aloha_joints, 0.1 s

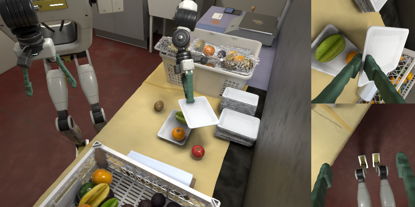R joints 160 -2 -114 94 -61 37 -172, 512 14 1076, 0 0 -100, 0 -100 0, 124. L joints 7 102 0 122 -24 -21 19, 569 508 925, 66 -6 -75, 74 -8 66, 1. Torso joints 404. Camera 1147 177 1533, -69 22 -69, 30 95 0
[0.117, 1.774, -0.009, 2.126, -0.427, -0.371, 0.324, 0.01, 2.790, -0.040, -1.987, 1.642, -1.072, 0.647, -3.010, 1.00, 0.404]

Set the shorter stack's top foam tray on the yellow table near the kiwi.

[0.259, 1.745, -0.135, 2.113, -0.413, -0.245, 0.162, 0.00, 2.792, -0.040, -1.987, 1.642, -1.073, 0.648, -3.011, 1.00, 0.404]
